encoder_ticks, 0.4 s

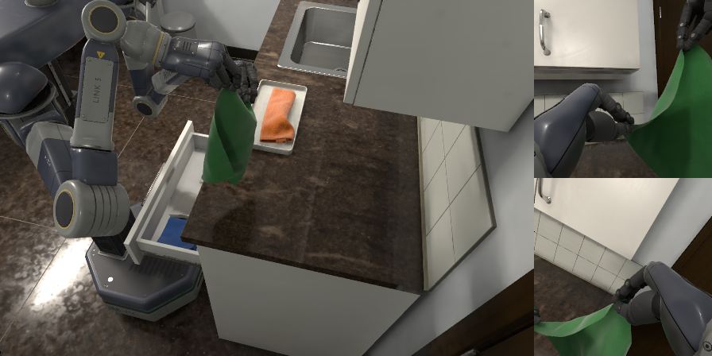R joints 35 97 -40 115 59 -101 64, 465 -86 1300, 42 24 -87, 90 4 44, 0, tips 15 42 124, 24 49 125, 6 53 124, -10 43 56, -22 41 51. L joints 30 3 -33 131 42 -44 5, 464 55 1149, 56 -71 -42, -67 -9 -74, 0, tips 15 -42 126, 25 -49 125, 8 -52 126, -10 -43 56, -22 -42 51. Torso joints 604. Base. Camera 658 -655 1761, -11 61 -79, 97 23 3
2442,3156,1590,3359,2716,904,2781,0,15,42,124,24,49,125,6,53,124,-10,43,56,-22,41,51,2393,2086,1668,3538,2524,1548,2102,0,15,-42,126,25,-49,125,8,-52,126,-10,-43,56,-22,-42,51,604,0,0,2048

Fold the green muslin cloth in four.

2493,3098,1611,3386,2745,912,2753,0,17,56,118,21,41,122,5,48,122,-11,43,56,-21,41,52,2362,2242,1666,3564,2418,1358,2251,1,17,-63,118,21,-40,122,5,-41,120,-10,-44,56,-21,-41,51,606,0,0,2048
